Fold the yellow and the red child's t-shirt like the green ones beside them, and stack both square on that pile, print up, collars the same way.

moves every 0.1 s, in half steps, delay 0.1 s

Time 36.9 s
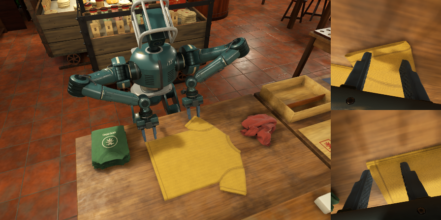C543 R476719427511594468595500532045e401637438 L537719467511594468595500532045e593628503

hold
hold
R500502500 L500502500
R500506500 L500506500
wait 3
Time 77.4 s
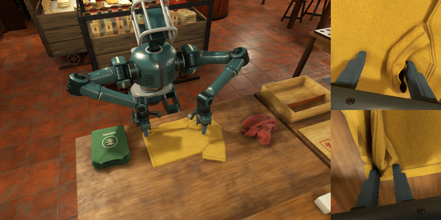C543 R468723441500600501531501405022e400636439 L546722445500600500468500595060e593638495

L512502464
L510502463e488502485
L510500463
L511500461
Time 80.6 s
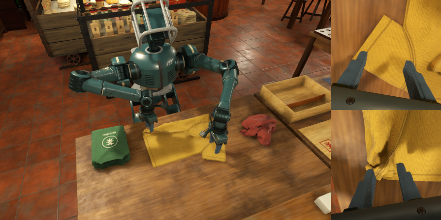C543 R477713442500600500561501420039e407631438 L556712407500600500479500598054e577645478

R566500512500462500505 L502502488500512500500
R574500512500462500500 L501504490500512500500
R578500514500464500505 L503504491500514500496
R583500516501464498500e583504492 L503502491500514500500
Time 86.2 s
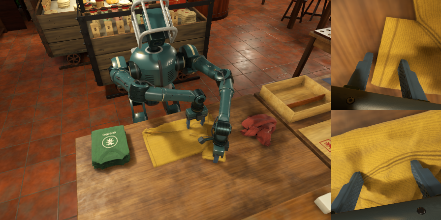C543 R537723456499600500595501531075e467648440 L558724401500600500520500598040e572655473

R498502518
R495502520 L500506500
R496500518
R497500514
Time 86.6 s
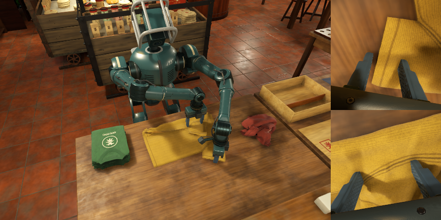C543 R537723459499600500595501531075e467647440 L558724401500600500520500598040e572655473

R499500510
R500502506
hold
hold
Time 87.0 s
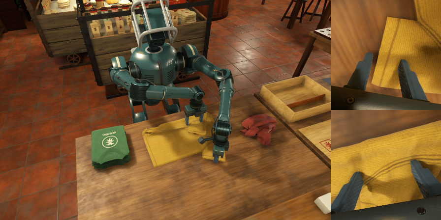C543 R537723461499600500595501531075e468647441 L558724401500600500520500598040e572655473

R500500500
hold
R500492500
R500482500
R498472499
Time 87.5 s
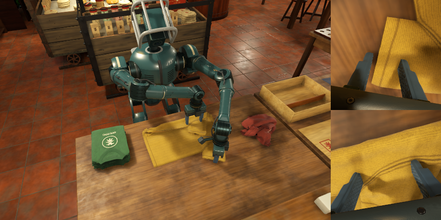C543 R536721461499600500595501531075e467646441 L558724401500600500520500598040e572655473

R498466499
R497464497
R495468496
R493480496500508500500
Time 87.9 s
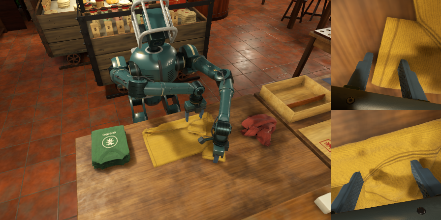C543 R535714461499600500595501531075e465643441 L558724401500600500520500598040e572655473

R492492493500518500496
R486498485502526501500e484486497
R477500473502534501494e475486492
R469500460500538500500
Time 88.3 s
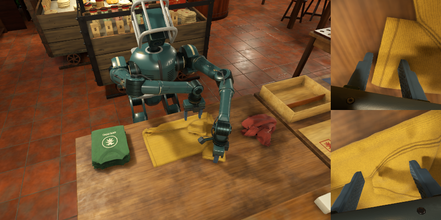C543 R532713457499600500600501510067e462640440 L558724401500600500520500598040e572655473

R464502452500538500497
R456502443501536503500
R450502437501536503496
R446502429499538502500
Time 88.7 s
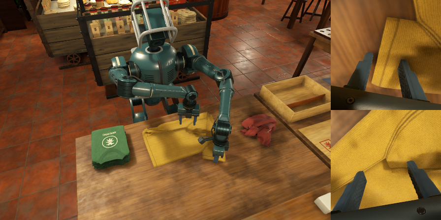C543 R523713446499600501599502485060e452639436 L558724401500600500520500598040e572655473

R443502424500538500497
R442502421500536500500
R439502418501536503497
R439502418501538503500e448500493
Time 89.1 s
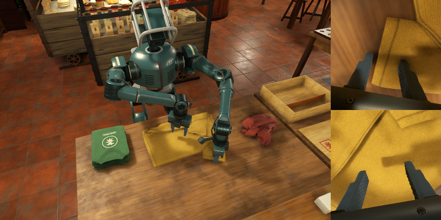C543 R509713426498600502589503455054e438640432 L558724401500600500520500598040e572655473

R439504418500538500497e451498496
R442502421500536500500
R445502425499536502497
R448502428499538502500
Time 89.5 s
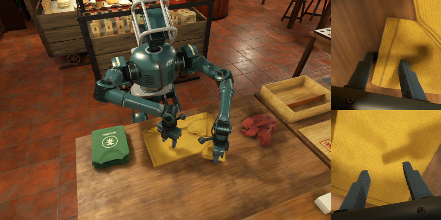C543 R498714412498600503575503434048e429641431 L558724401500600500520500598040e572655473

R451504433500538500497
R455504440502536501500
R461504447501536503497
R472504459499536502500
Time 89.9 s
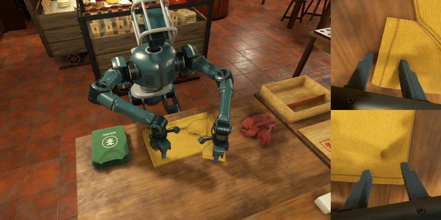C543 R488715398499600504554504416042e424643431 L558724401500600500520500598040e572655473

R479504468499538502500
R487504481500532500500
R494506492500524500500
R497510497
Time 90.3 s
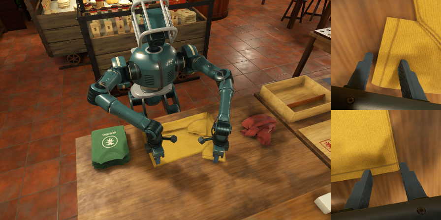C543 R485715394499600504533504406042e423644430 L558724401500600500520500598040e572655473

R501516498500504500497
R501520498
R500522500
R500522500
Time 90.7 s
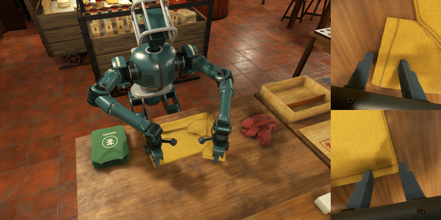C543 R484719394499600504531504405039e423646430 L558724401500600500520500598040e572655473

R502522501
R503518499
R500514500e506496500
Re504492501
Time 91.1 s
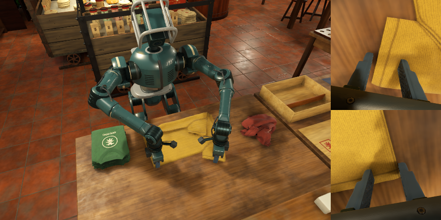C543 R484723394499600504531504405039e424647430 L558724401500600500520500598040e572655473

hold
hold
R501504498
R501506498
hold
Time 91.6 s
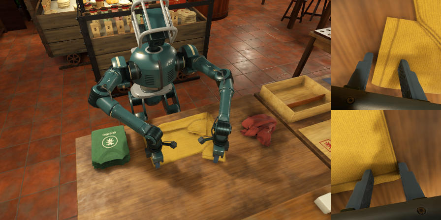C543 R485724394499600504531504405039e424647430 L558724401500600500520500598040e572655473

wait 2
R500502500
R500504500
hold
R500504500
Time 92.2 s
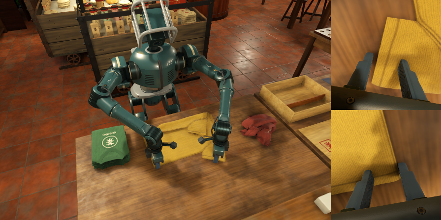C543 R485724394499600504531504405039e424647429 L558724401500600500520500598040e572655473

hold
hold
R500506500
hold
R500508500
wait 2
R500506500
R500506500500500500496 L500506500500500500496
hold
L501504498
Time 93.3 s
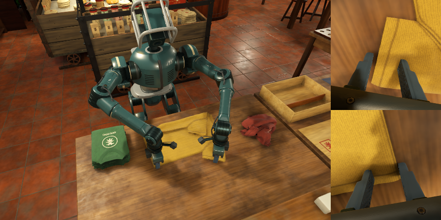C543 R485724394499600503531503405035e424647430 L558724401501600500520500598036e572655473

R500504500
hold
L500504500499500502497
L500504500499500502496
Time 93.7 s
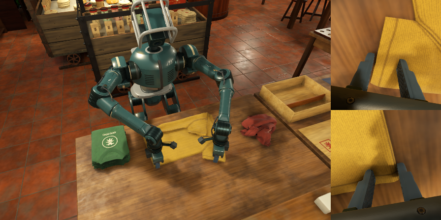C543 R485724394499600503531503405035e424647430 L558724401500600500520500598033e572655473

hold
L501504498500500500503
R500504500502500501495 L501504498500500500497
L500504500
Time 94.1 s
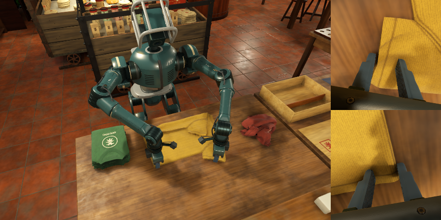C543 R485724394499600504531504405032e424647430 L558724401500600500520500598036e572655473

R499504502
hold
R499504502500498500496 L500504500500500500497
L501504503
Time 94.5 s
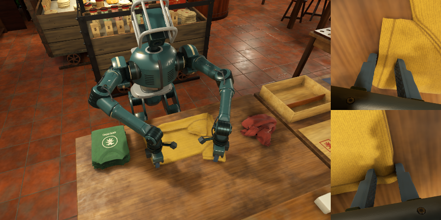C543 R484724394499600504532504405027e424647430 L558724401500600500520500598027e572655473

R499504502500500500495 L501504503500500500495
R499504504 L501504503
R499504504500500500496 L501504503498500499496
R498504506 L501504504
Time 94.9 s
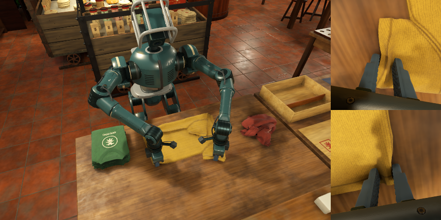C543 R484724395499600503532504405018e424646430 L558724402500600500520500598018e573654474

R498504506500500500495 L500506506500500500495
R496504505 L502506507
R497504503500500500497 L502506507500500500496
R498504506 L502504507
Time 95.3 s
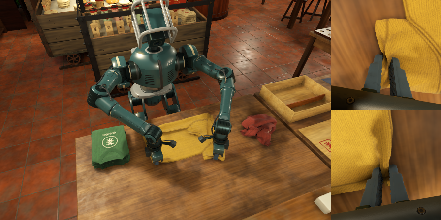C543 R484724396499600503532504405010e423646430 L558724403500600499520501598009e575654475

R497506508502500501497 L502506507502500501497
R497504508 L503506509
R497504508500500500497 L503506509
R497506509 L502504511
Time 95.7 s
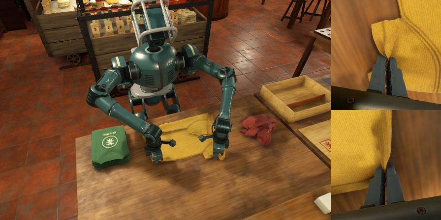C543 R483724397499600504532504405003e422646430 L559724404500600500520500598005e576653476

R497506508 L501504509500500500497
hold
hold
R497504501502500501505 L500506500500500500505
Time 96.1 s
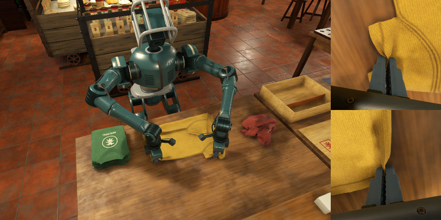C543 R483724398499600503532504405003e421645430 L559724405500600500520500598004e577653476

hold
hold
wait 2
R500502500498500499500 L501496503500498500500
R500498500494500498500 L501486504498494499500
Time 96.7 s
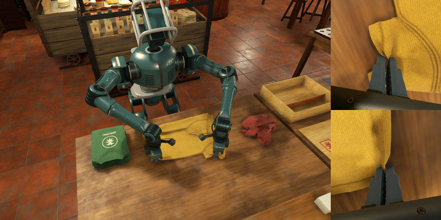C543 R483724398499600504532504405004e421645430 L559724405500600499519501598005e578652477

R499492502492502499500 L499474504496490499500
R499488502492500497500 L497466508494486498500
R499484502491500497500 L496462511494484498500
R499484504489500496500 L496462513494484500500
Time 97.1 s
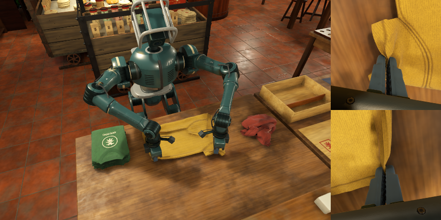C543 R483721399501600496532496405004e418643431 L558716407502600495508505600005e580647480

R498486506489500496500 L494464517494482500500
R497486508489500496500 L494466519494482500500
R497488509489500496500 L494468525494484500500
R497488509489500496500 L492470531494484500500
